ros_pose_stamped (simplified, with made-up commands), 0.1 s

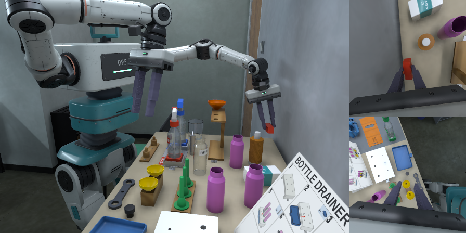R 401 -203 304, -4 -26 -96, -99 13 1, 44. L 645 347 143, 24 12 -96, -86 -43 -26, 27. Base. Camera 821 -724 483, -50 82 -28, 86 52 -1
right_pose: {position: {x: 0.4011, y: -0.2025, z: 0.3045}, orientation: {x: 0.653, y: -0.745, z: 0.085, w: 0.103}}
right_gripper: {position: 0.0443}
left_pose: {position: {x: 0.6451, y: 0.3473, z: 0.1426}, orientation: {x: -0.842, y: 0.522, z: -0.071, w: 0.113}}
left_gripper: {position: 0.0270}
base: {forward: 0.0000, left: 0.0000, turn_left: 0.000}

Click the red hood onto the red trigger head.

right_pose: {position: {x: 0.4075, y: -0.2130, z: 0.3045}, orientation: {x: 0.654, y: -0.744, z: 0.090, w: 0.102}}
left_pose: {position: {x: 0.6243, y: 0.3303, z: 0.1866}, orientation: {x: -0.843, y: 0.522, z: -0.068, w: 0.111}}
left_gripper: {position: 0.0171}
base: {forward: -0.0001, left: 0.0000, turn_left: 0.000}
